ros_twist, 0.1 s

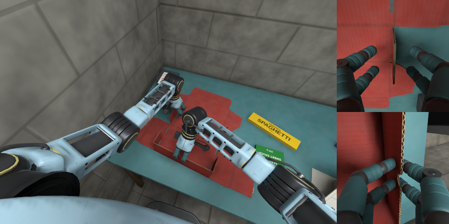R 356 37 870, -34 7 -94, -92 17 35, 0, tips 19 -2 129, 19 10 131, -19 11 131, -19 -2 129. L 584 138 868, 7 -1 -100, 17 99 0, 47, tips 19 32 131, 19 -32 131, -19 -31 131, -19 31 131. Base. Head 17 54. Camera 121 22 1512, 57 18 -81, 30 -95 0

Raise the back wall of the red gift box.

right_twist: {linear: {x: 0.000, y: 0.000, z: 0.000}, angular: {x: 0.00, y: 0.00, z: 0.00}}
right_gripper: {position: 0.000}
right_thumb: {thumb_x: 0.000, thumb_y: 0.000, thumb_z: 0.000}
right_index: {index_x: 0.000, index_y: 0.000, index_z: 0.000}
right_middle: {middle_x: 0.000, middle_y: 0.000, middle_z: 0.000}
right_ring: {ring_x: 0.000, ring_y: 0.000, ring_z: 0.000}
left_twist: {linear: {x: 0.000, y: 0.000, z: 0.000}, angular: {x: 0.00, y: 0.00, z: 0.00}}
left_gripper: {position: 0.047}
left_thumb: {thumb_x: 0.000, thumb_y: 0.000, thumb_z: 0.000}
left_index: {index_x: 0.000, index_y: 0.000, index_z: 0.000}
left_middle: {middle_x: 0.000, middle_y: 0.000, middle_z: 0.000}
left_ring: {ring_x: 0.000, ring_y: 0.000, ring_z: 0.000}
cmd_vel: {linear: {x: 0.000, y: 0.000}, angular: {z: 0.00}}
head: {pan: 0.00, tilt: 0.00}
